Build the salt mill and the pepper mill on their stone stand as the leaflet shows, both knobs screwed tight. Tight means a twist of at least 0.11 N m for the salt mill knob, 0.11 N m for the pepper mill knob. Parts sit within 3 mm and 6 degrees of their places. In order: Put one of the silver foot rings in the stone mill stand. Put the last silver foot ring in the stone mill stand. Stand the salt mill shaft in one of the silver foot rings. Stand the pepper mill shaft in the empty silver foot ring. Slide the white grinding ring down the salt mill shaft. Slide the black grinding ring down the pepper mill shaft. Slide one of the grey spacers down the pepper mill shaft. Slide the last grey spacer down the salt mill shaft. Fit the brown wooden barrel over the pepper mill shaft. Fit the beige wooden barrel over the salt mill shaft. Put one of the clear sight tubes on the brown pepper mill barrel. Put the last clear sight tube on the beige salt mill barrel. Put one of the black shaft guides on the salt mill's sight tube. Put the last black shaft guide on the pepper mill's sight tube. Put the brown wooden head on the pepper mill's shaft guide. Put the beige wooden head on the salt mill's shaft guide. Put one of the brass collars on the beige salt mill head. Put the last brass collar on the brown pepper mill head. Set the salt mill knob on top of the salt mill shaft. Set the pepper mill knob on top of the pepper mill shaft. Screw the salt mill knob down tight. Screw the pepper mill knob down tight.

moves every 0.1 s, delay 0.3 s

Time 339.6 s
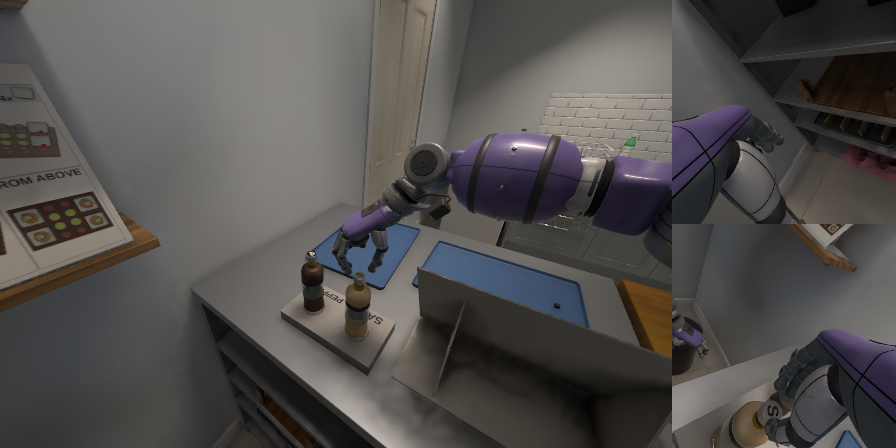C528 R514577345500600500400500506032t515524624i524571625m507571625r490540566e591525295 L446694286501600500539500408096t515512623i521394624m504394625r487393622e451612196 E494529

hold
hold
hold
Rt500505500i500494500m500495500
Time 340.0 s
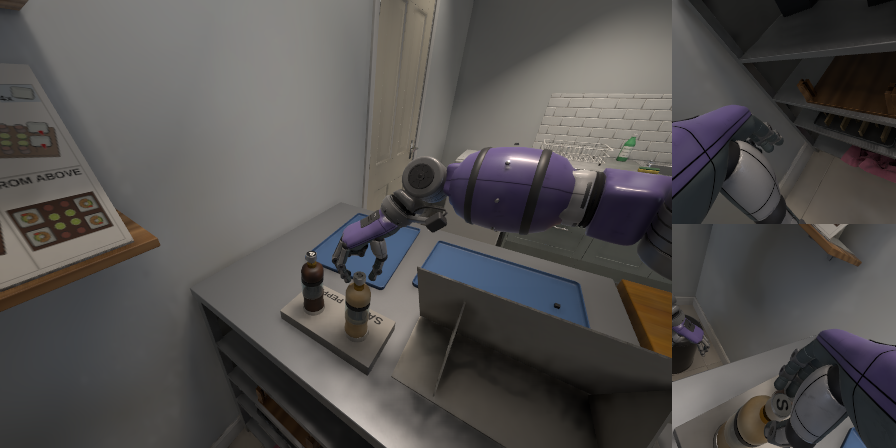C528 R514582345500600500400500506034t515523624i524571625m507572625r490540566e591527295 L446694286501600500539500408096t515512623i521394624m504394625r487393622e451612196 E494529

Rt500511500i500489500m500489500
R500500500500501500500t500503500i500498500m500499500
Rt501508498i499497499m500497499r500500498
Rt500502499i500497499m500498499r500500499
R500500500500502500500t501507498i500493499m500494499r500500499
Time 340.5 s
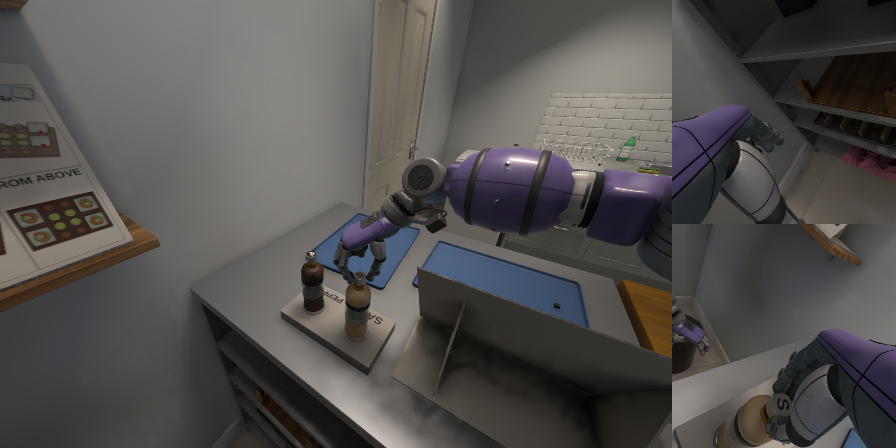C528 R514582345500600500400500507021t515529624i524564626m507565625r490540566e591527295 L446694286501600500539500408096t515512623i521394624m504394625r487393622e451612196 E494529

R500500500500510500500t501511497i499491498m499493498r500500497
R501500500500519500500t501514496m499493498e508487493
R500500500500528500500r500500497
R500500500500534500500m500495498r500500497e504469489
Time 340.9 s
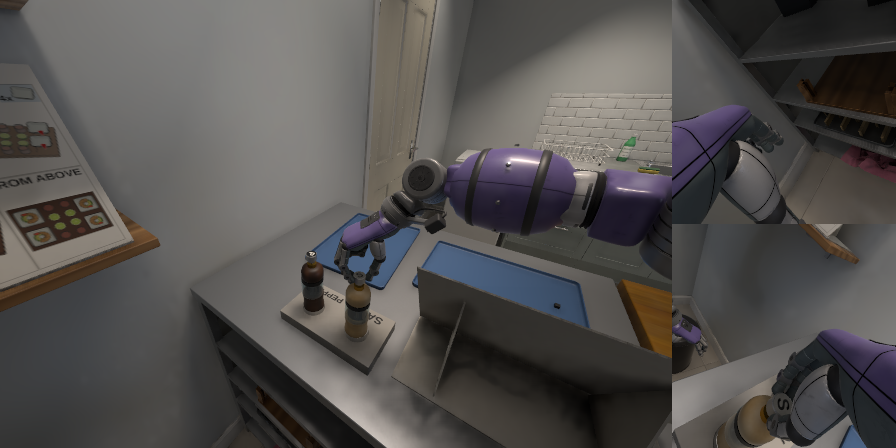C528 R514582345500600500401500513019t515530624i524563625m506564625r490540564e592527294 L446694286501600500539500408096t515512623i521394624m504394625r487393622e451612196 E494529

R500500499500536500500
R500500499500536500500r500501497
R499500499500535500500e494484498
R500500499500537500500r500501497e497505504
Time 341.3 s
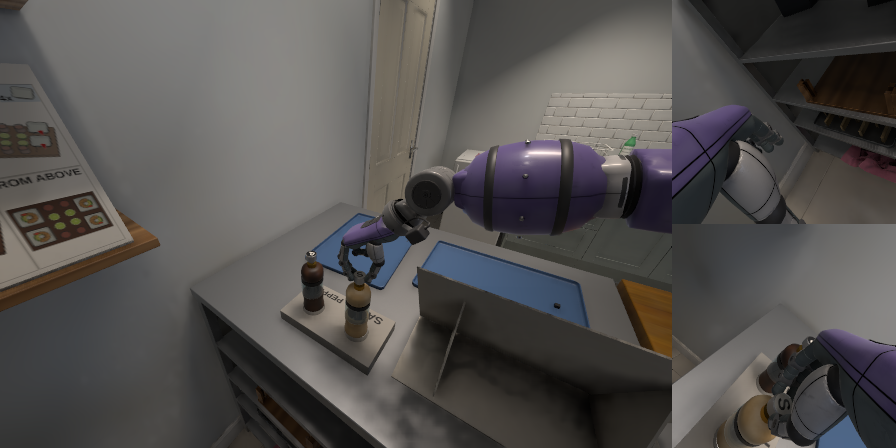C528 R515582345500600500414500551018t514530624i524563625m506563625r490540561e594519291 L446694287501600500539500408096t515512623i521394624m504394625r487393622e451612196 E494529

R500500501500542500500
R500500501500547500500
R499500501500553500500t503513496r500501499
R499500500500557500500e454492518
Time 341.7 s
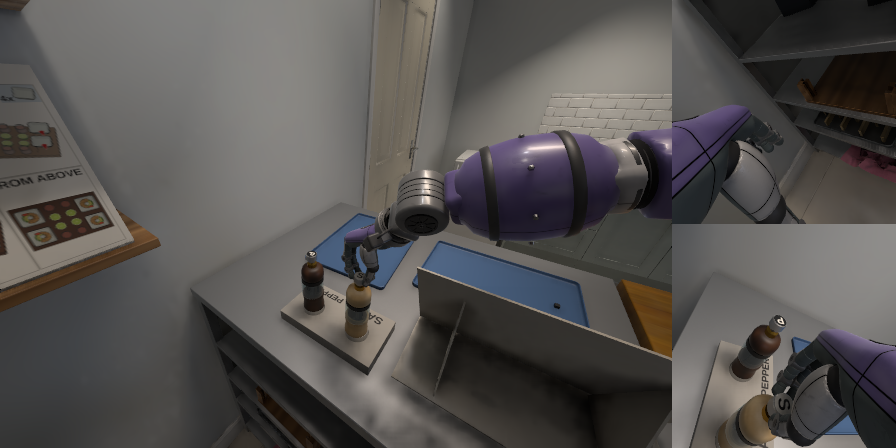C528 R514582345500600500461500592018t514530623i524563625m506564625r490542557e590512291 L446694286501600500539500408096t515512623i521394624m504394625r487393622e451612197 E494529

R499500500500559499500
R500500500500559499500e447498515
R500500500500560499500e446502512
R500500500499559499500e449505509
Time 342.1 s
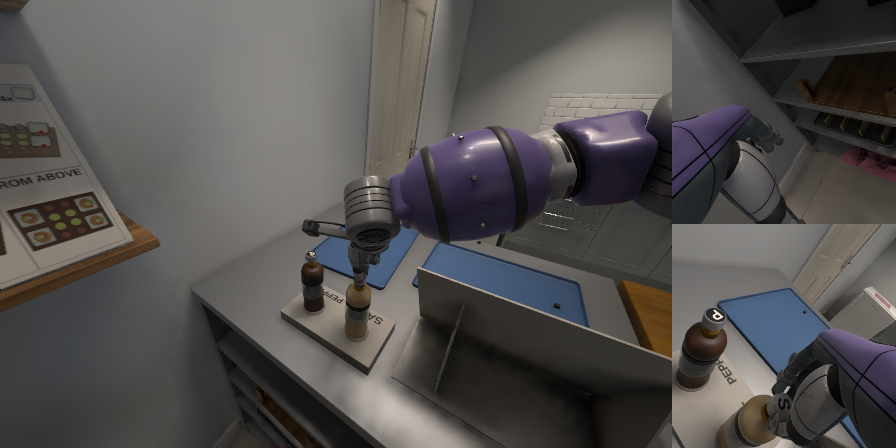C528 R514582345499600500530500595018t515531623i524563625m506564625r490542556e578509296 L446694286501600500539500408096t515512623i521394624m504394625r487393622e451612196 E494529

R499500499499560499500
R499500499499560500500
R499500499499558500500
R499500499499551500500e473521504
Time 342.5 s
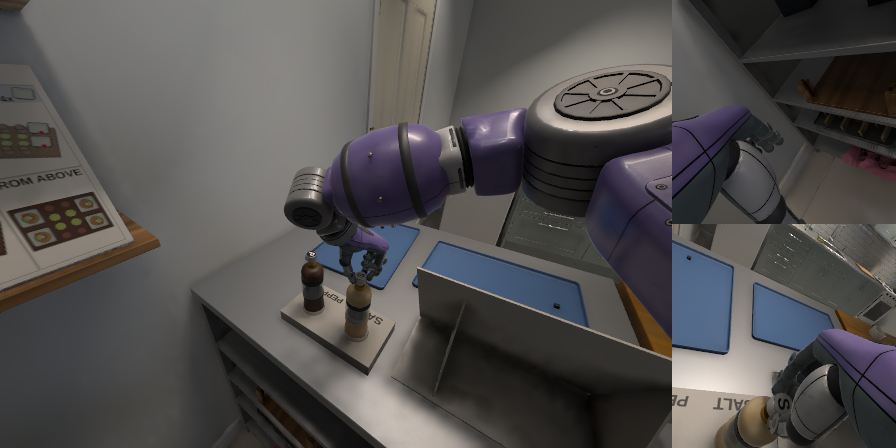C528 R515582345500600501593500537018t515531623i524563625m506564625r490542556e556510302 L446694286501600500539500408096t515512623i521394624m504394625r487393622e451612196 E494529

R499500499500537500500
R500500500500521500500
R500500500500508500500
hold
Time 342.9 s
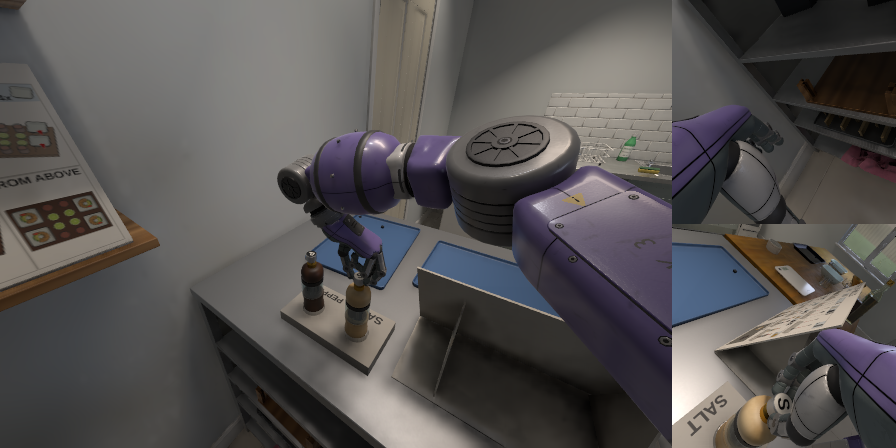C528 R514582345500600500592500460018t515531623i524563625m506564625r490542556e543519304 L446694286501600500539500408096t515512623i521394624m504394625r487393622e451612196 E494529

hold
Rt501508498i499495499m500496499
Rt500502500i500499500m500499500
R500500500500499500500t500499500i500501500m500501500
R500500500500498500500t500499500i500501500m500502500
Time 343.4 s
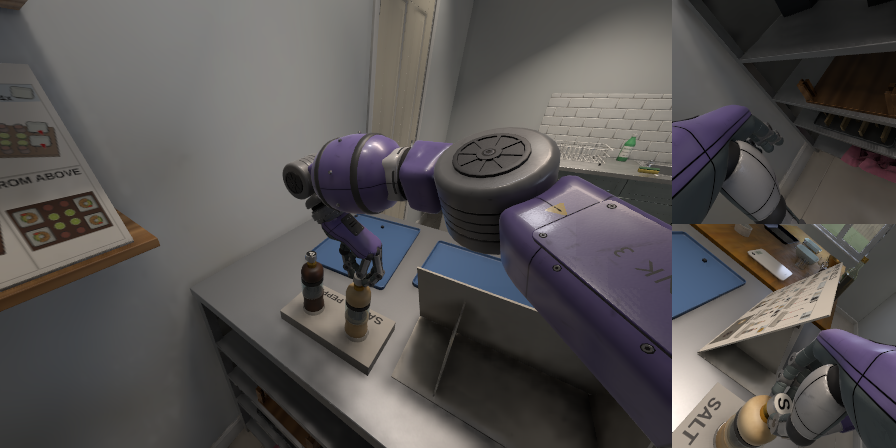C528 R514582345500600500586500449018t515530624i524563625m506564625r490542556e540522304 L446694286501600500539500408096t515512623i521394624m504394625r487393622e451612196 E494529

R500501500500492500500t500498500i500502500m500502500
R500501500500483500500t500498500i500503500m500503500
R500500500500466500500t500497500i500503500m500503500
R500499500500451500500i500504500r500499502e522477495
R501499500500444500500t500498500m500502500r500499505
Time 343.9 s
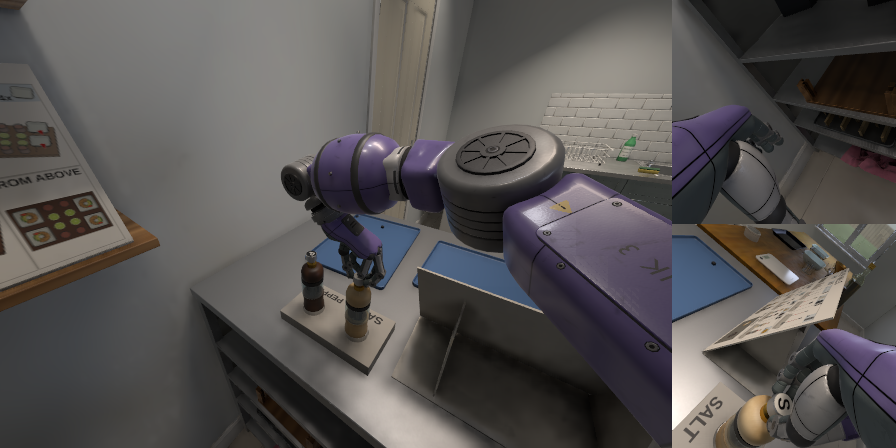C528 R514582345500600500590500457022t515528624i524565626m506566625r490542556e541521304 L446694286501600500539500408096t515512623i521394624m504394625r487393622e451612196 E494529

R501500499500441500500t500498500r500499505e535478493
R500501499499442500500r500499506
R500499499500442500500r500499505e543486490
R500499499500443501500r500499504
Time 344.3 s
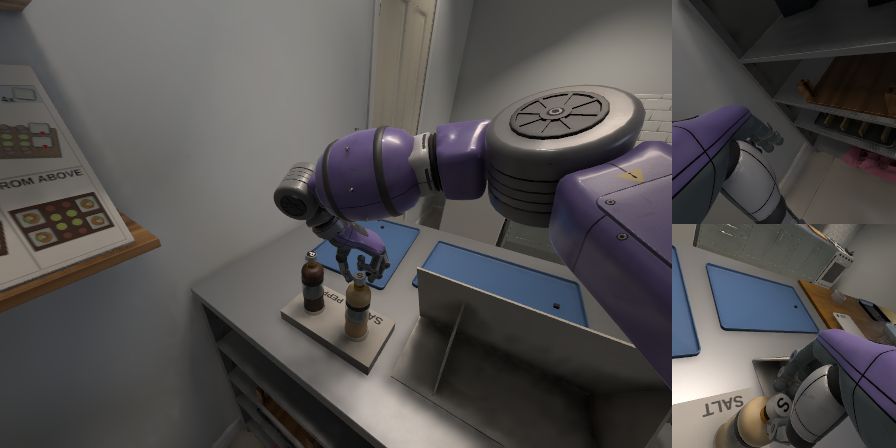C528 R514583346500600500596500528029t514525624i524569625m506569625r490541559e550513303 L446694287501600500539500408096t515512623i521394624m504394625r487393622e451612197 E494529

R500500499499442501500e551499486
R500500500500443501500r500500501
R501501500500443500500e548509483
R501501500500447500500
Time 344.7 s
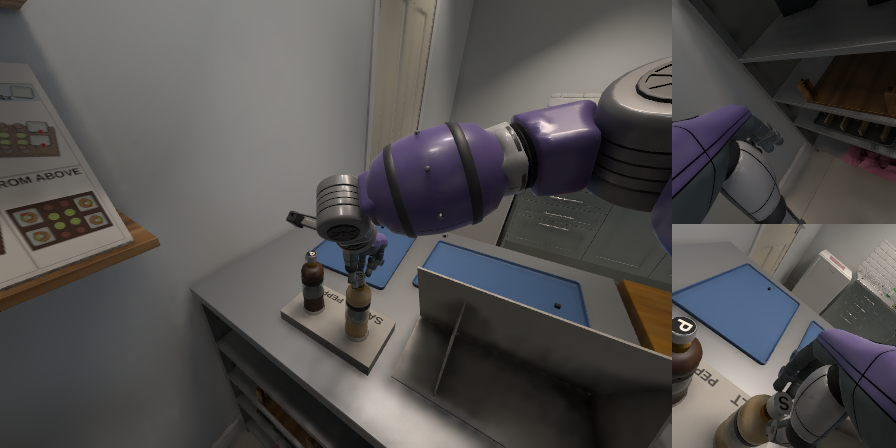C528 R514582345500600500541500591030t514524624i524569626m506569625r490540565e568507299 L446694286501600500539500408096t515512623i521394624m504394625r487393622e451612196 E494529

R501499501500453501500e529509487
R501500501500458501500
R501500502499463501500
R500500502499464501500e512527501
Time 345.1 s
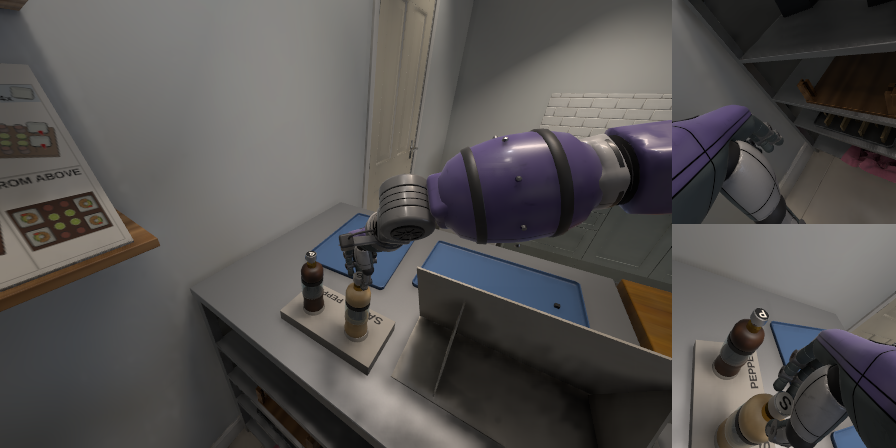C528 R514582344501600500461500592030t514524624i524569626m506569625r490540566e587511292 L446694286501600500539500408096t515512623i521394624m504394625r487393622e451612196 E494529

R500500502499464501500e510542505
R501501501499462500500e503544508
R501501501500459500500
R500501500500455500500
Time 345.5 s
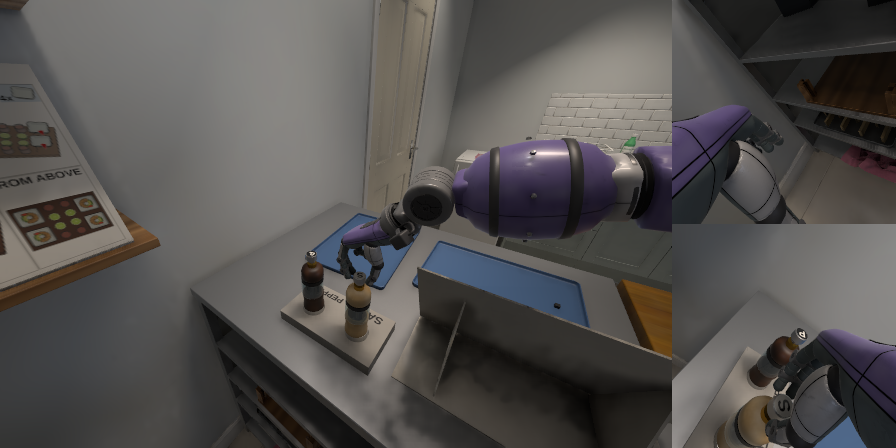C528 R514582345501600501417500556030t514524624i524569626m506569625r490540566e594517291 L446694286501600500539500408096t515512623i521394624m504394625r487393622e451612196 E494529

R500500500500451500500
R500501501500447500500e457511522
R499501501500444500500
R499500500500447500500
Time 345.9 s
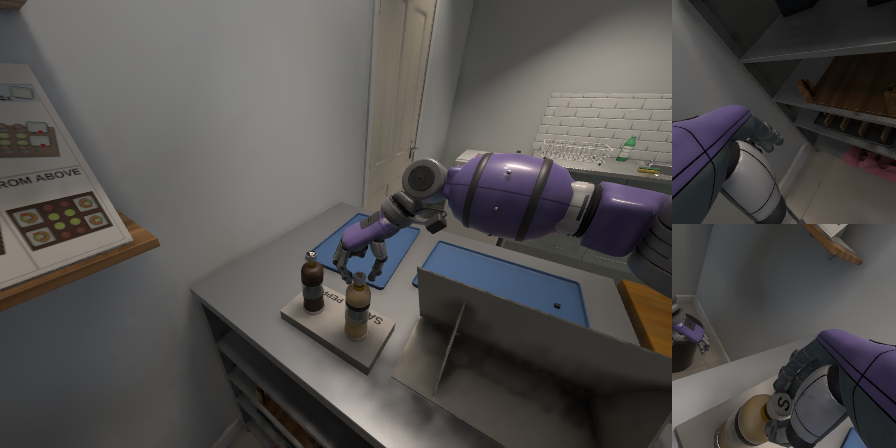C528 R515582345500600500401500488030t514524624i524569626m506569625r490540566e588534297 L446694286501600500539500408096t515512623i521394624m504394625r487393622e451612196 E494529

R499501499500462499500e455495513
R500500500500477498500
R501499501500490498500
hold
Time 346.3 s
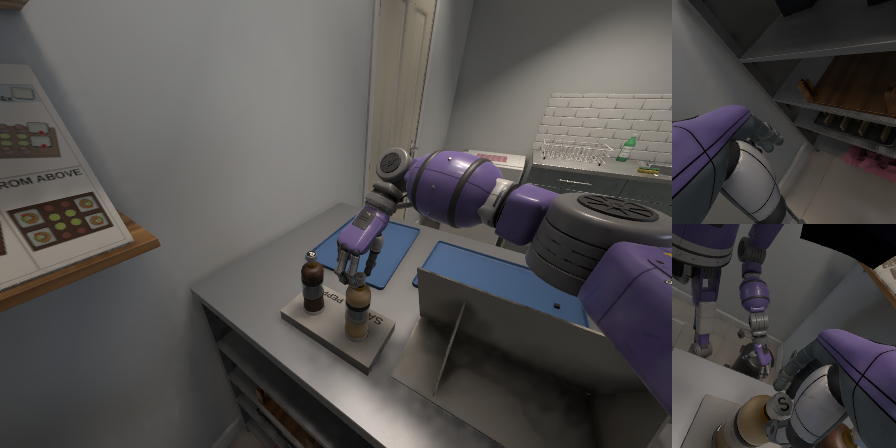C528 R514583345498600500433498425030t514524624i524569626m506569625r490540566e567536305 L446694286501600500539500408096t515512623i521394624m504394625r487393622e451612196 E494529

hold
R500500500
Rt501502501i500496500m500497500
Rt501508501i500494500m500496500
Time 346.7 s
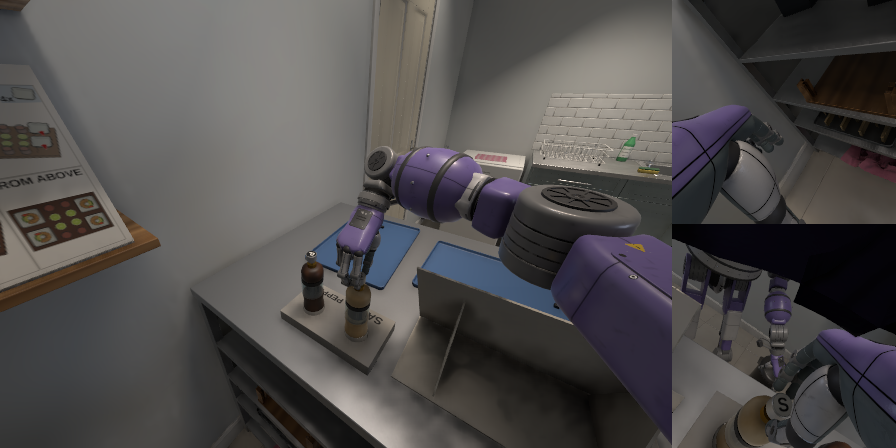C528 R514582345499600499440499420030t514524624i524569626m506569625r490540566e563535306 L446694286501600500539500408096t515512623i521394624m504394625r487393622e451612197 E494529

Rt501509500m500496500
Rt500505500i500494500m500496500
Rt500500499i500499499m500496500
Ri499499499m500495500
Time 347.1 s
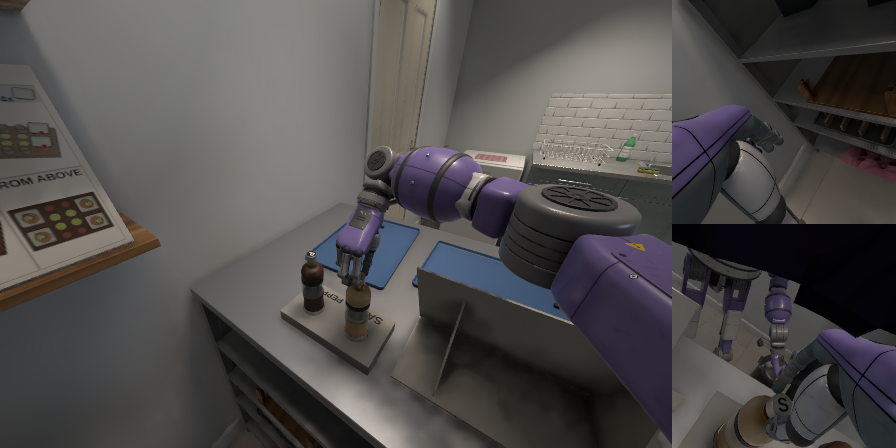C528 R514582345500600500440500420021t515529625i524565626m506566625r490540566e563535306 L446694286501600500539500408096t515512623i521394624m504394625r487393622e451612197 E494529

R500500500500502500500t500506498i499497499m500500499
R500500500500508500500t501513497i499494499m500499499r500500498
R500500500500517500500t501514497i499493499m500499499r500500497
R501500500501534500500t502511498m500497499e541498490
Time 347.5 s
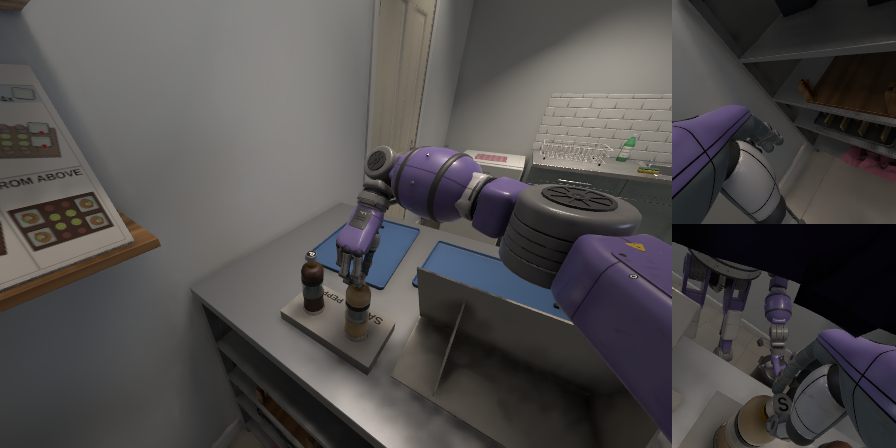C528 R514582345500600500439500421020t515528624i524564625m506563625r490540566e564535306 L446694286501600500539500408096t515512623i521394624m504394625r487393622e451612197 E494529

R501500500501548500500m500496498r500500497
R501500499500553501500t503511497i499492498m500495498r500500497e553493479
R500500499500554501500t503513496i499492497m500495498
R500500500500550501500t504515495i499491497m500495498r500500497
